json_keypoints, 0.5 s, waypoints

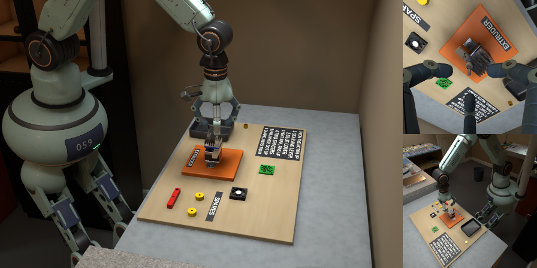R 477 130 143, 1 -1 -100, -62 78 -1, 53, tips 0 -34 135, 30 17 135, -30 17 135. Base. Camera 1110 -698 717, -56 67 -49, 78 63 -3
{"arm": {"points": [476.1, 131.0, 262.8, 499.4, 101.5, 143.2, 454.4, 158.4, 142.4], "thumb": [0.0, -34.4, 135.2], "index": [29.7, 17.3, 135.2], "middle": [-29.5, 17.0, 135.2]}, "base": [0.0, 0.0, 0.000]}

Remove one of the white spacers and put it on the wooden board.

{"arm": {"points": [476.2, 131.1, 256.1, 493.7, 109.4, 136.4, 460.5, 150.6, 135.7], "thumb": [0.0, -22.4, 132.2], "index": [19.8, 11.3, 132.2], "middle": [-19.5, 11.0, 132.2]}, "base": [-0.1, 0.1, 0.000]}
